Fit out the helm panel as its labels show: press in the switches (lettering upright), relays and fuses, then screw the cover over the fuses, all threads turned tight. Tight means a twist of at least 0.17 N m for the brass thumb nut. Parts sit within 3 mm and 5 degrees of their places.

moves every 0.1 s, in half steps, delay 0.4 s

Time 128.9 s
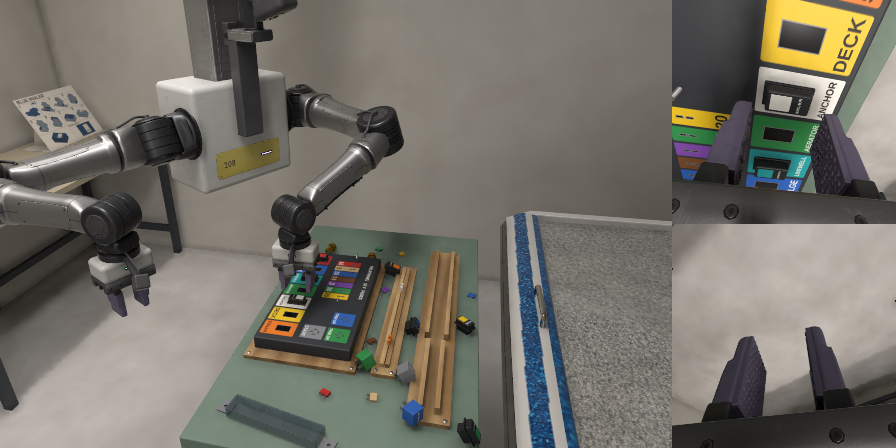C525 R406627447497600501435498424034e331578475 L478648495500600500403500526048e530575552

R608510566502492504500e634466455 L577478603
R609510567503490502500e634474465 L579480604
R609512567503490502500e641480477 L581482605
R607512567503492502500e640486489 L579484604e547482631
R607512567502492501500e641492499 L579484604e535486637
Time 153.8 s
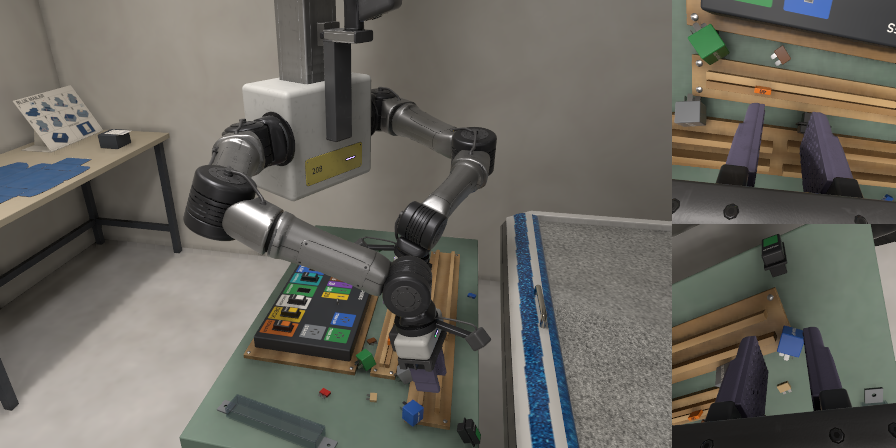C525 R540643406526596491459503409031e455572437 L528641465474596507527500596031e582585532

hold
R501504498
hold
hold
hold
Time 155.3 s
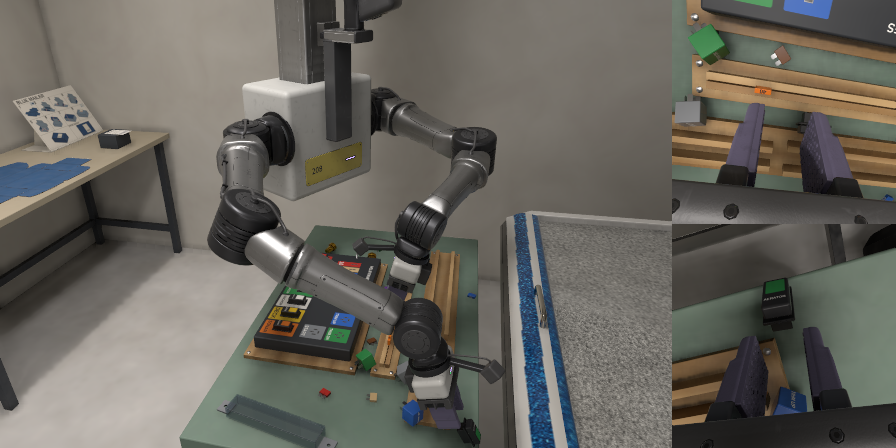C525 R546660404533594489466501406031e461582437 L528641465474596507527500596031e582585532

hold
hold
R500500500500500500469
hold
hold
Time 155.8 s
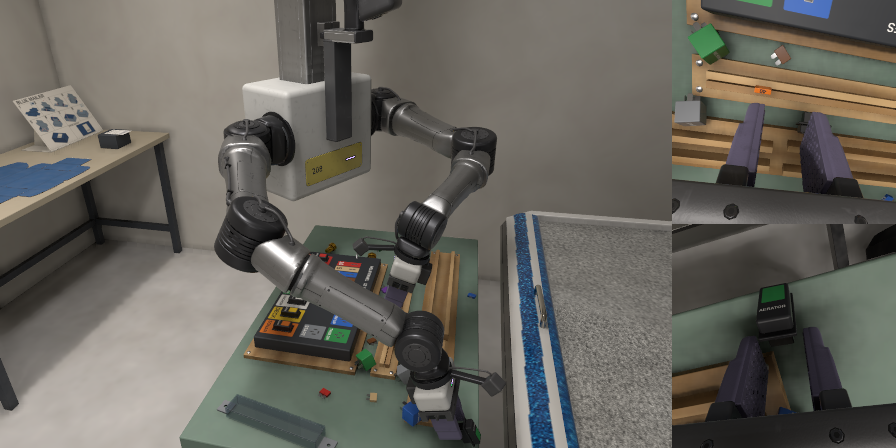C525 R547665404533594489466501406031e464586438 L528641465474596507527500596031e582585532

hold
hold
hold
hold
hold
R500488500
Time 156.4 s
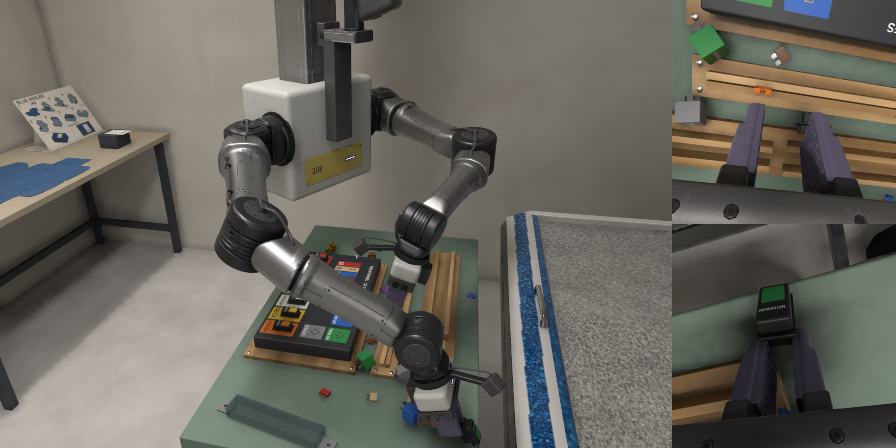C525 R547665404533594489466501406016e464586438 L528641465474596507527500596031e582585532

R500474500
R500456500
R500440500e491460496
R500420500
R500406500
R500416500
R500442500
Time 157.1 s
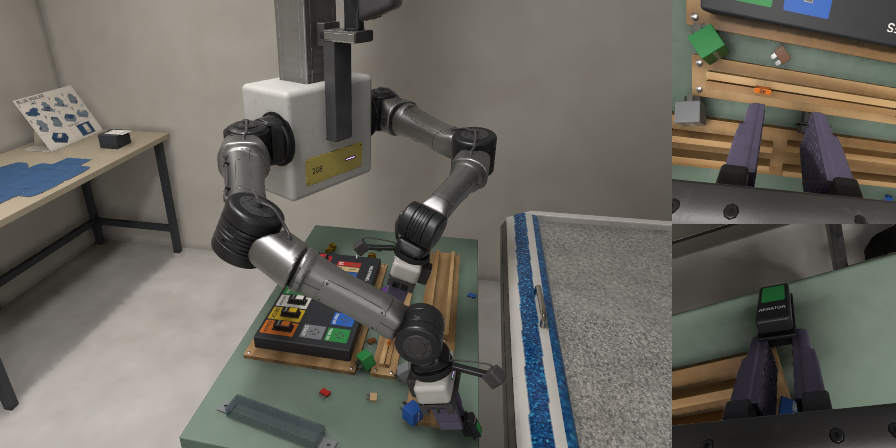C525 R547660404533594489466501406016e462583437 L528641465474596507527500596031e582585532

R502470501
hold
hold
hold
B497498500
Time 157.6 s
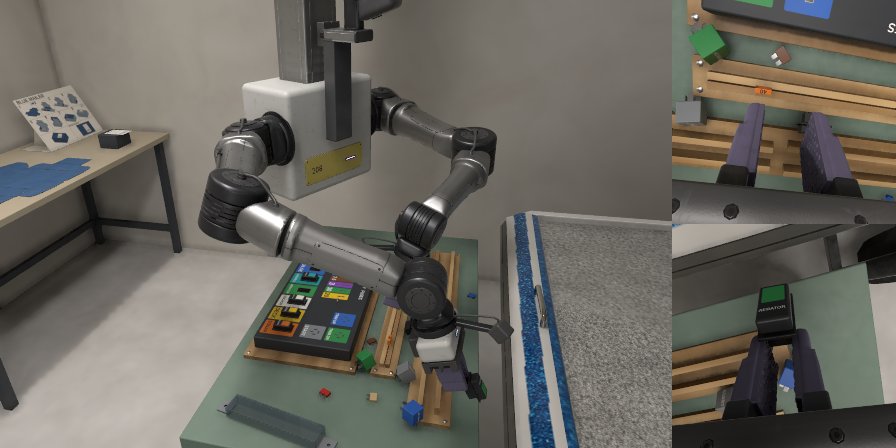C525 R547639404533594489466501406016e458572437 L528641465474596507527500596031e582585532

B489494500
B478487500
B467480500
B458475500
B452472499
B448470499
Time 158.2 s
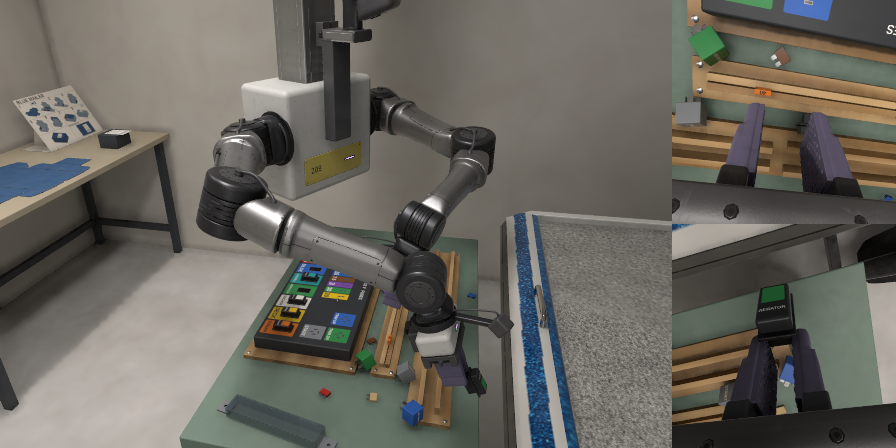C525 R546637404533594489466501406016e456572438 L527641466474596507527500596031e580585532

B447469500
B449470500
B454472500
B461476500
B470482500
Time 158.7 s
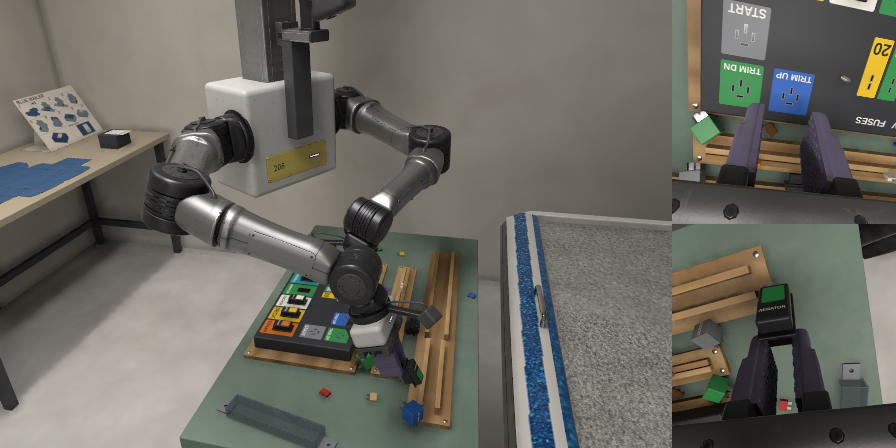C525 R519637411533594489466501406016e430572445 L500641473474596507527500596031e554585539

B481489500
B492496500
hold
hold
hold
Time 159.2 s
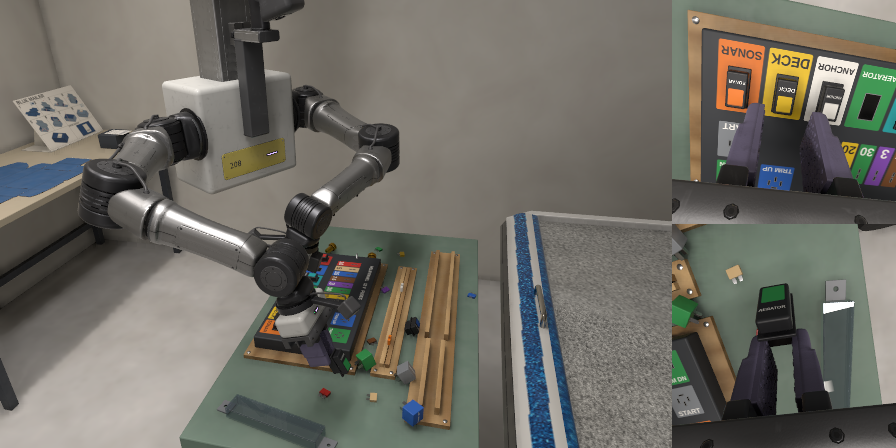C525 R491638418533594489466501406016e403572452 L472641480473596507527500596031e527585546

hold
hold
hold
hold
L502498501503484502505
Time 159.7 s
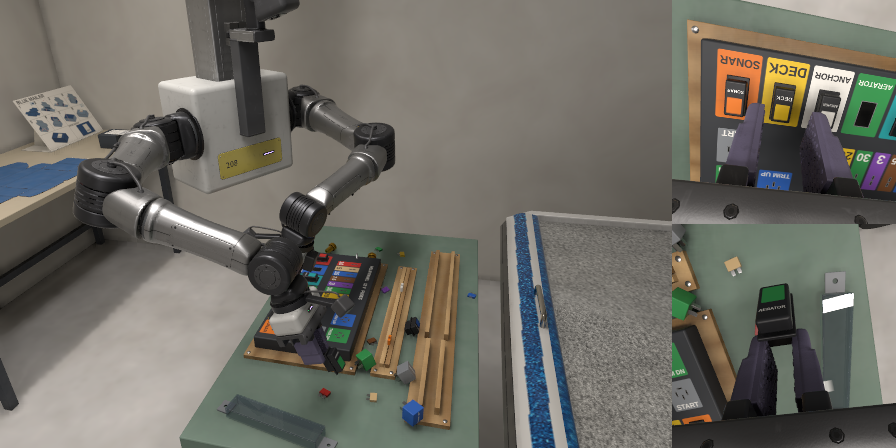C525 R490637419533594489466501406016e401572452 L471641481474596507527500596031e525585547

L503496502509466504500
L512492503515450506500
L518490505519438508500
L524486507522434507500
L527484511523434508500
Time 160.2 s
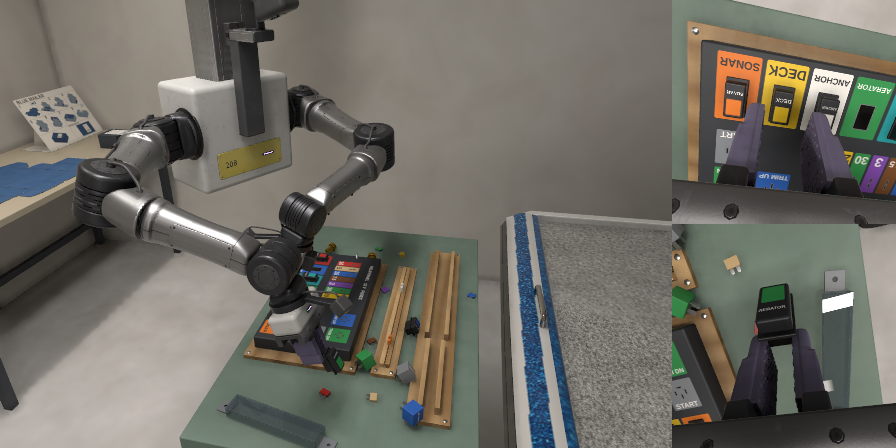C525 R490637419533594489466501406016e401572452 L471641481473596507522499597031e525585547

L528482509523434508500
L529482510526434508500
L529482510528436509500
L532482510529436510500
L532482510532438510500
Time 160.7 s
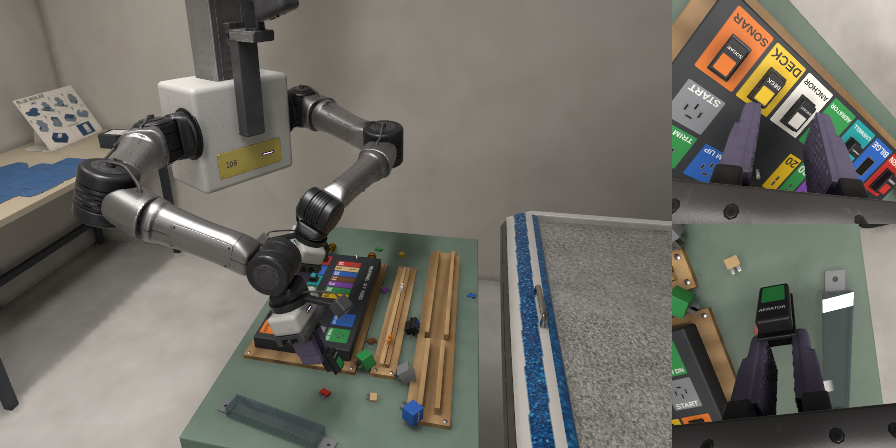C525 R490637419533594489466501406016e401572452 L476638483462592506467481593036e532584551

L531482511532438510500
L531482511534438511500e528484526
R499500504500498500500 L531482511535440512500
R500496529504490498500 L531482511537442510500
R500494560508482496500 L529482510538442511500
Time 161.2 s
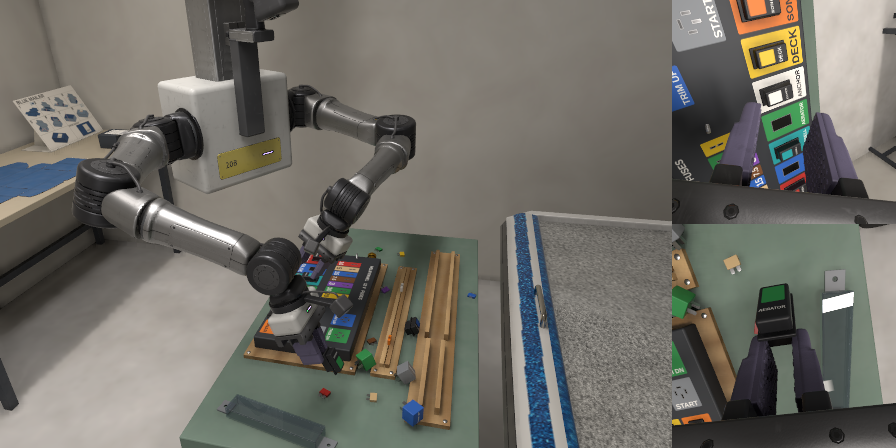C525 R490637419533594489466501406016e401572452 L485633485451587504425456549036e540582558

R499492594511478495500 L529482510540442512500
R499488620512474496500 L531482511541444511500
R497486629512474493500 L528482512543446512500
R497488629512476493500e480488501 L527484511544446513500
R496488630512476493500 L525486510545446511500
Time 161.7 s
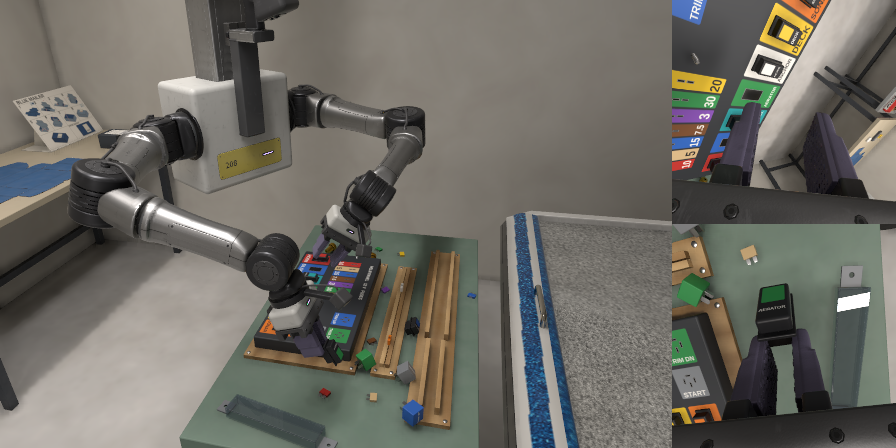C525 R489637426535593494472504404016e398572452 L493627488441581501420442484036e547579564

R497486629510476492500 L525486510545448511500
R498488631511476491500 L523486508547450513500
R497488626511476491500 L520488509549450514500
R498490603510478492500 L518492510550452515500
R500492575507482493500 L512494508550454515500
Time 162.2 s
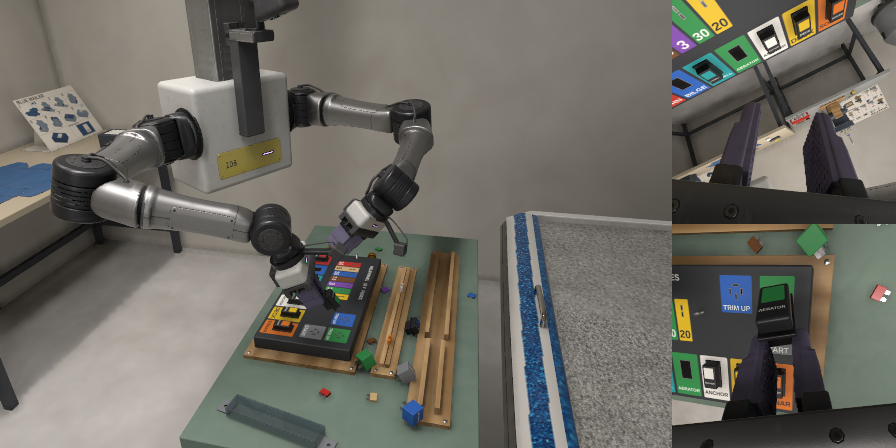C525 R489633460540591511496514401016e392569452 L501623491432573499452454426036e552575570

R500496546506488494500 L504498505551454513500
R499498523505492496500 L497502505550458512500e502490504
R499498512 L483512503537470510500
R499500504501498498500 L476518500522482507500
L477518499512492503500
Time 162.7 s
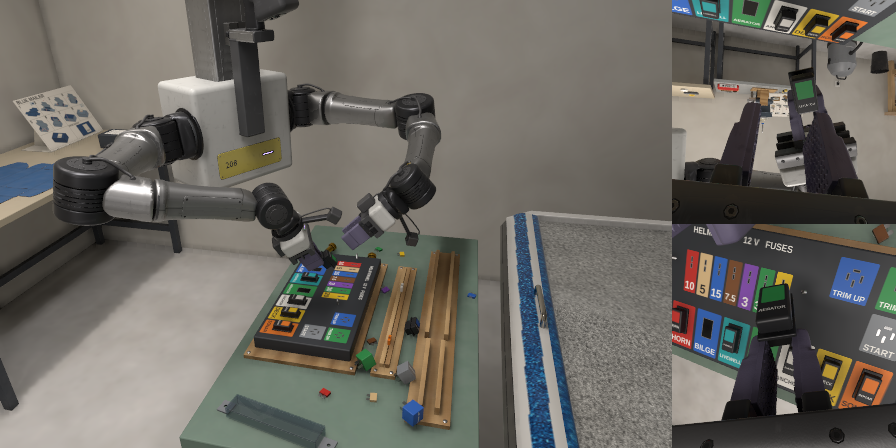C525 R488630489543586527518522404016e393570452 L506620494423564497498493400036e555573574

L484510499
L491506499
hold
hold
hold
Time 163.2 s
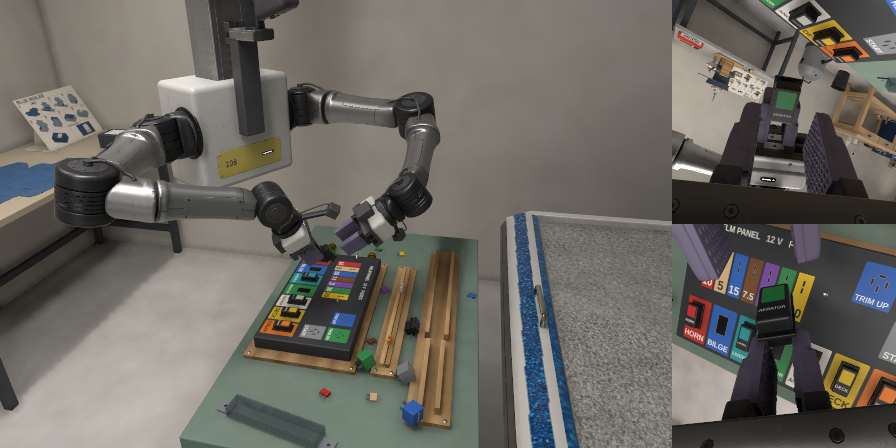C525 R488630493544584531522524405016e393571452 L502623494419558496522524405036e554573574

L490506500498500499500
L481512499499500497500
L478516500
L479514498
L487512498
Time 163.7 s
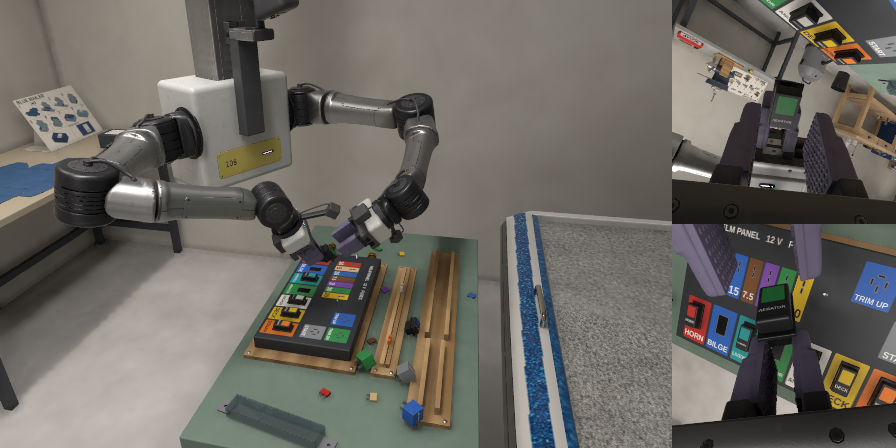C525 R488630493544584531522524405016e393571452 L500624494419559496522524405036e554573573

L491508499
L496504499
hold
L500500500501500498464
hold
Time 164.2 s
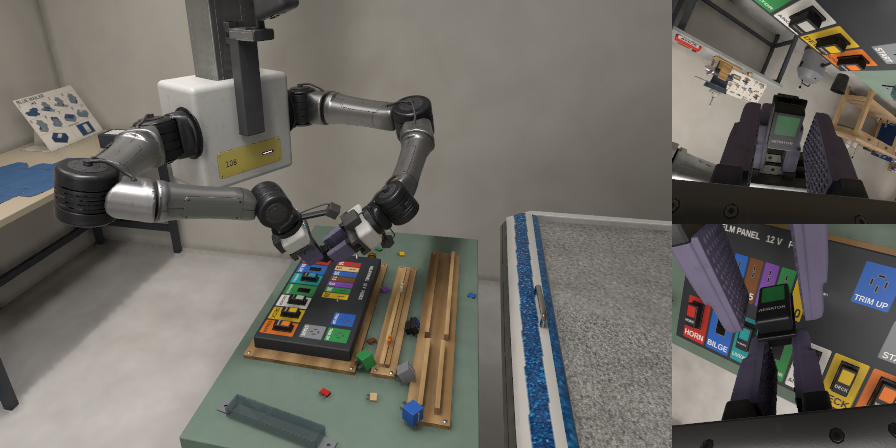C525 R488630493544584531522524405016e393571452 L495628494420559496522524405036e553575571

hold
hold
hold
hold
hold
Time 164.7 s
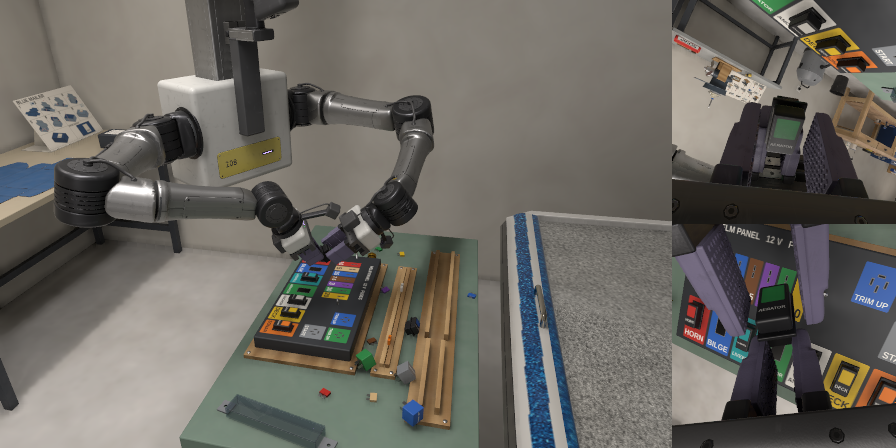C525 R488630493544584531522524405016e393571452 L495628494420560496522524406036e552575571

hold
hold
hold
R500500500500500500516
hold
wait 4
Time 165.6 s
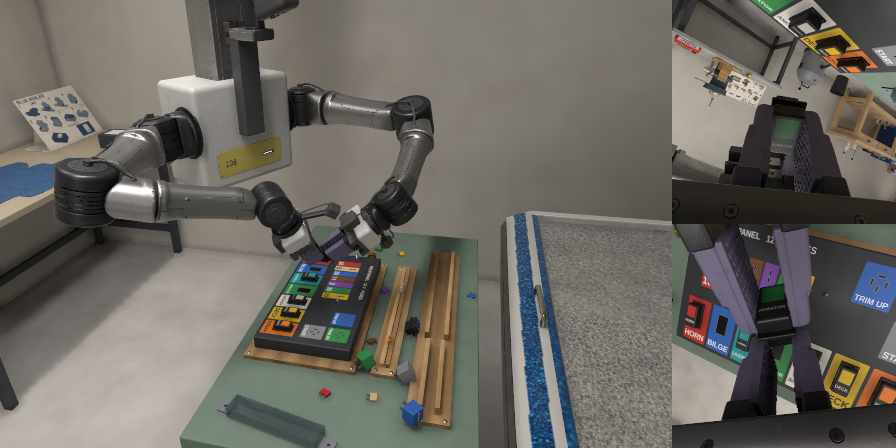C525 R488630493544584531522524405016e393571452 L495628494420560496522524405020e552574571

R497494498 L506496502
R490482493 L516488501
R480470484501506506500 L521484505500506493500
R467462473502516516500 L518490510500518478500
R450466456502530526500e461462507 L500504514501528462500
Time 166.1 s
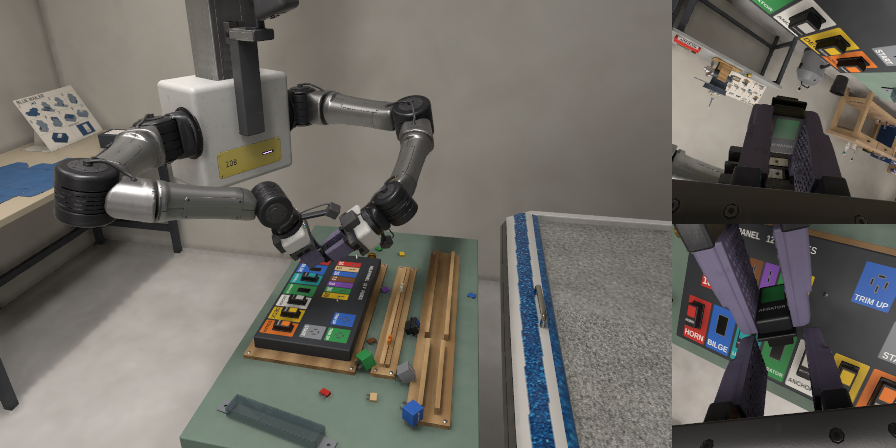C525 R488630493544584531522524405032e393571452 L495628494420560496522524406020e552574571

R432480437500546536500 L477522523499534448500e455426460
R421496427498556542500 L457540529496538442500
R421508427495560543500 L445552531490540440500
R424516427494562542500 L440562527482540442500
R427520429489562538500 L438570523475538444500
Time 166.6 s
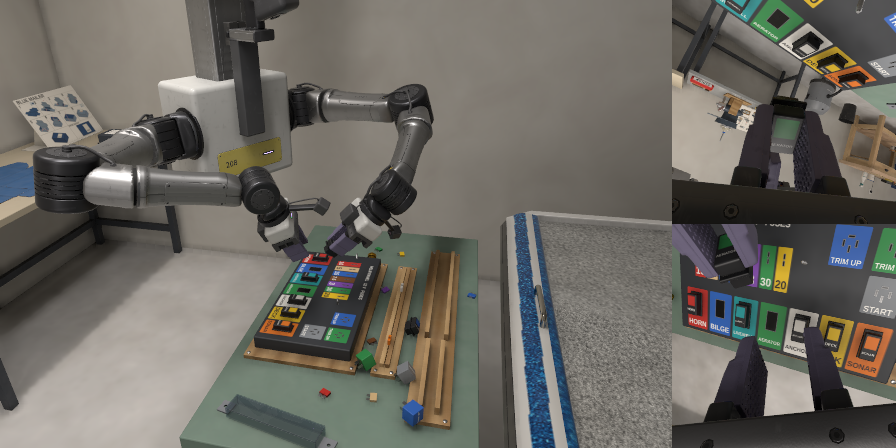C525 R478622485536590525502526404032e385565453 L498627497435575507512520403020e550567569

R442518444486556532500 L449570519475534454500e415474450
R461514464489544524500 L469562510478526468500e453512466
R483508482492528516500 L488546504483516482500e483526482
L497528501e500528490
R499502497 L500516500e507520497
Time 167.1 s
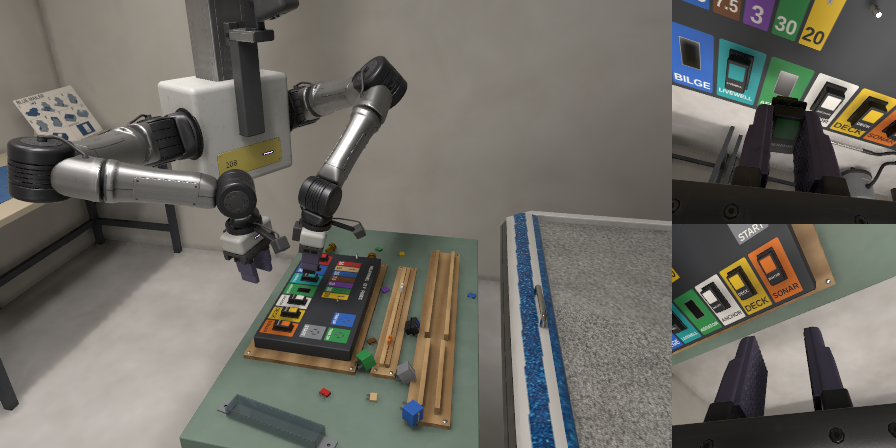C525 R458625465509599506442510419032e375561455 L482643504488599508483506402020e529548554

L498508499e510520500
Le511514502
hold
hold
L500500500
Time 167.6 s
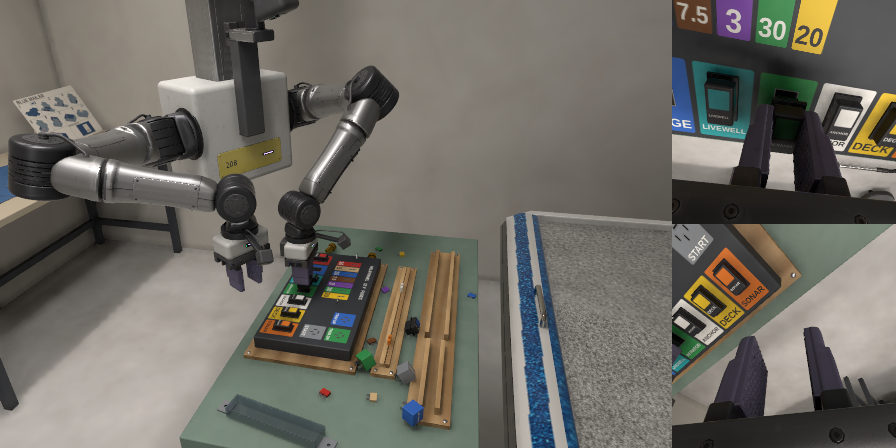C525 R454626461500600500428500430032e375560455 L479653505500600499474499403020e523553549

hold
L500504500
L500508500e509516501
L499512502502500501500e515524503
L499514502e513526502
L500512500e509520501
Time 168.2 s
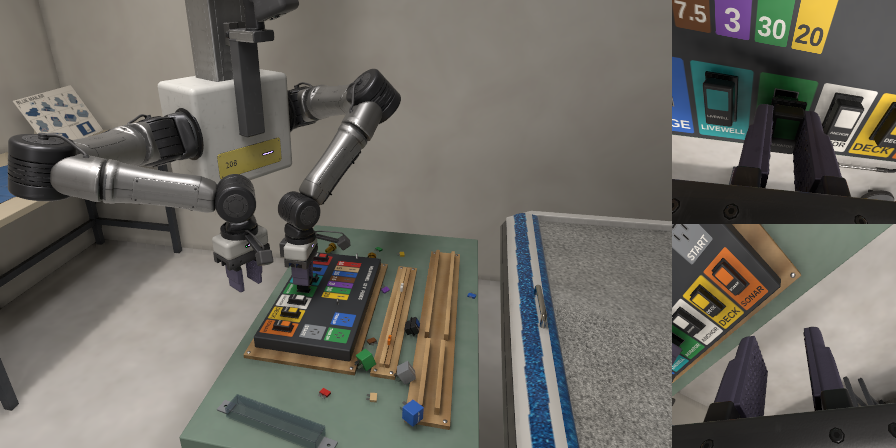C525 R454626461500600500428500430032e375560455 L479653505500600499474499403020e524555549

Re502492501 L501514498
L500516500
L499516502
L501518503
L501526503e506526499
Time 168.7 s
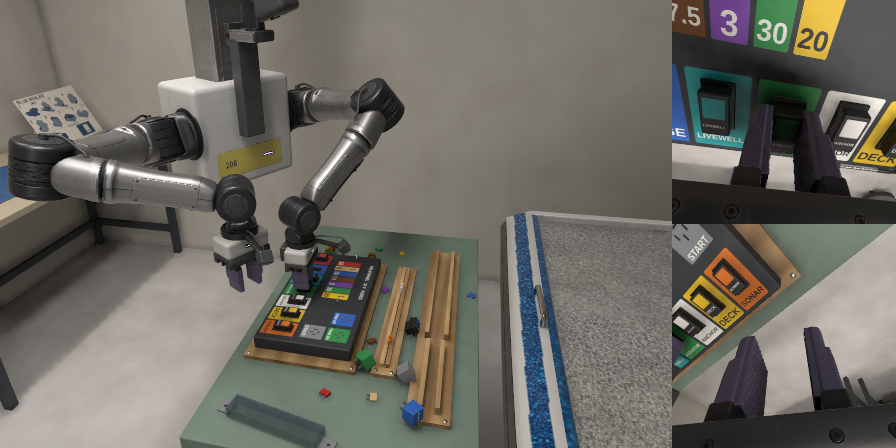C525 R454626461500600500428500430032e375560455 L479656505499600500474500403020e527560550

L499530504e507530500
R499500502 Le504528498
L499522504
L501512503e506516502
L500504500e506516502
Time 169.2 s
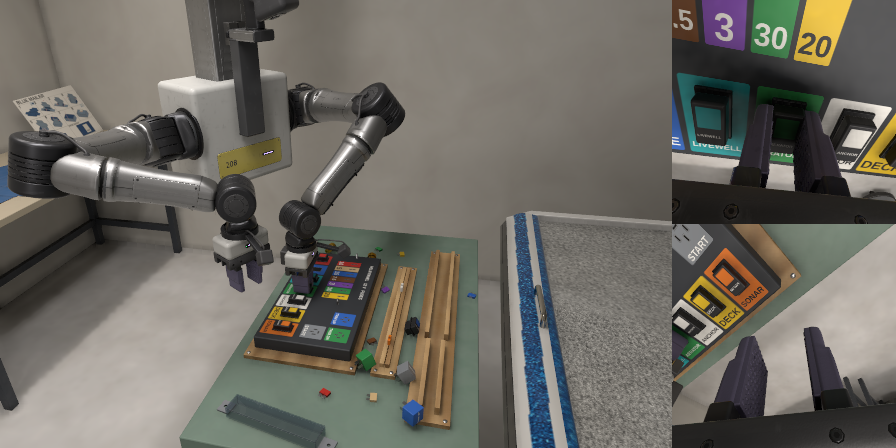C525 R454626461500600500428500430032e375559455 L479658505499600500474500403020e527563549

L500498500
L500496500
hold
hold
L500496500500500500511
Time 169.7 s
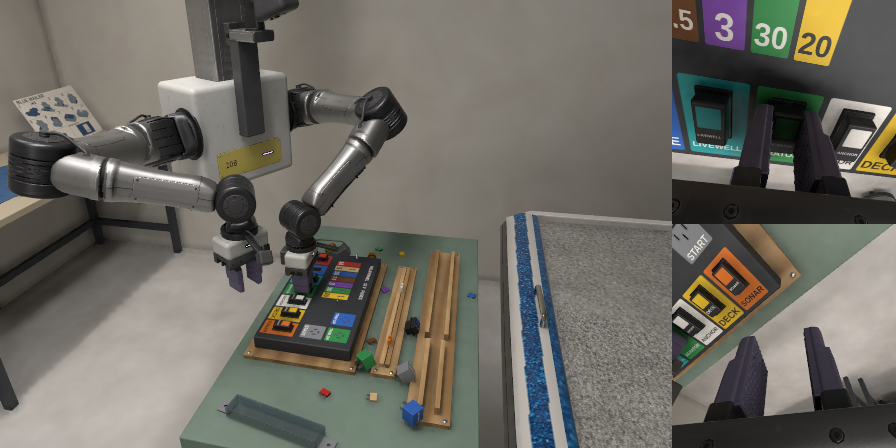C525 R454626462500600500428500430032e375559455 L479658505499600500474500403020e529565550

hold
hold
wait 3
L500494500
L500482500
L506464499
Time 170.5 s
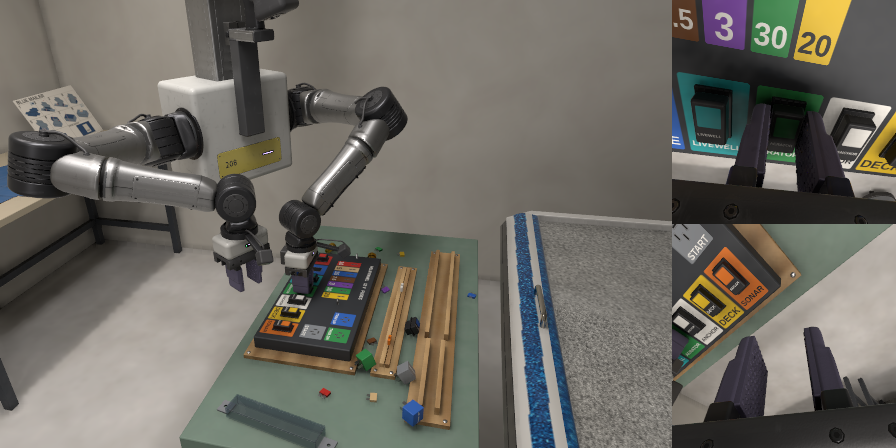C525 R454626462500600500428500430032e375559455 L479658505499600500474500403028e529565550

L514450493
L540446481500500500525
L572452464
L595466453501498498500
L602478449
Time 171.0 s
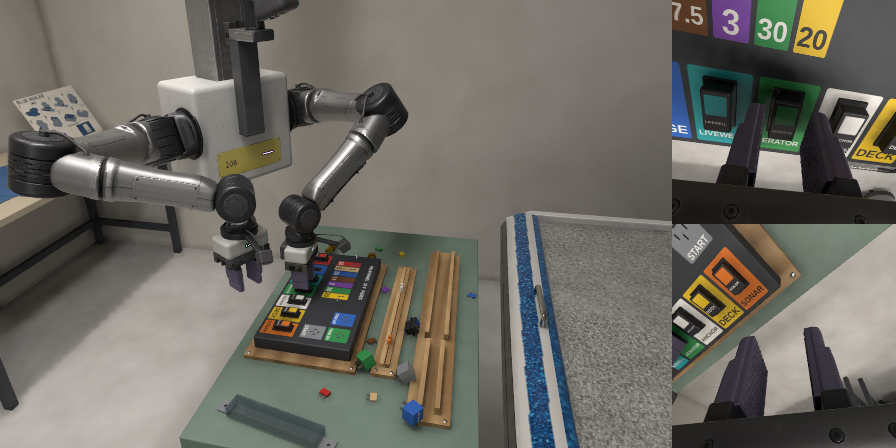C525 R454626461500600500428500430032e375559455 L479653505499600500474500403031e530562551

L605490448
L604500450
L605506448
L605512448
L602524449
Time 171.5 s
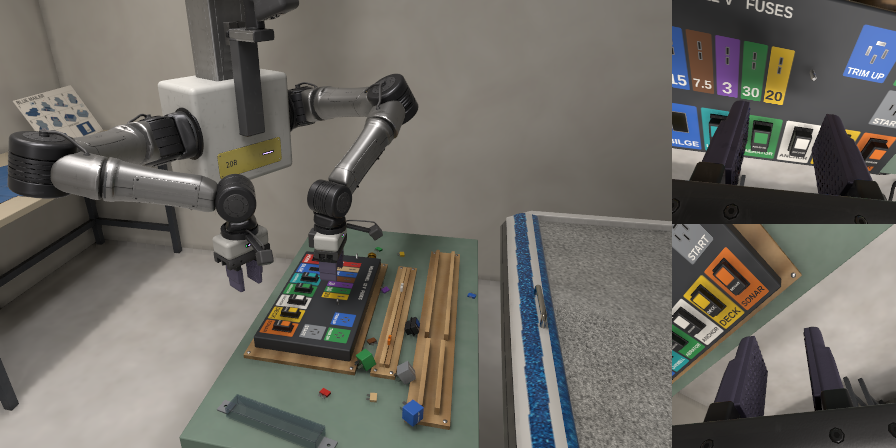C525 R454626461500600500428500430032e375559455 L500642495500600500475500403055e538559558

L599536451499498497500
L577546461
L546550475
L519544489
L505532496
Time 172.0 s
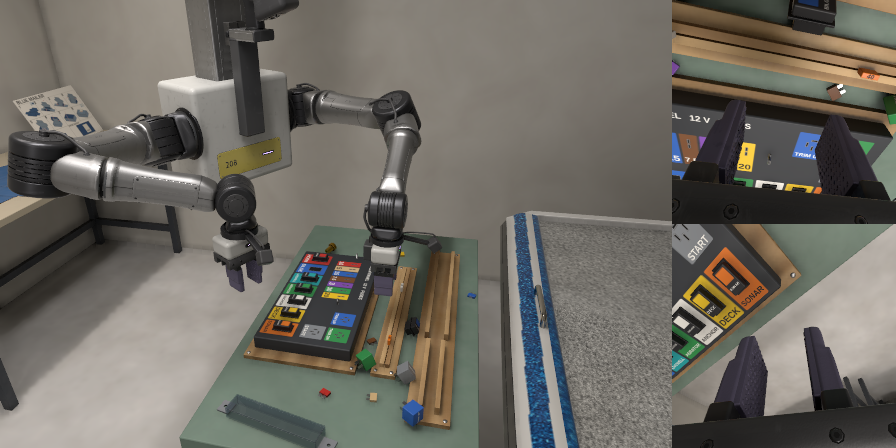C525 R454626461500600500428500430032e375559455 L529644481499600501475500403056e539571557

L501518498
hold
hold
hold
L498510499
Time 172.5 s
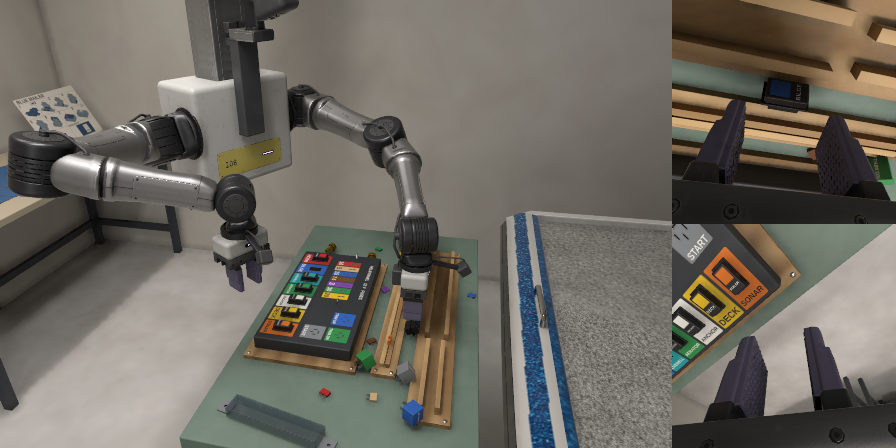C525 R454626462500600500428500430032e375559455 L541656476500600501476501403056e533584552

L498520499500502500500
L496530499
L497534501
L498530499
L500524500
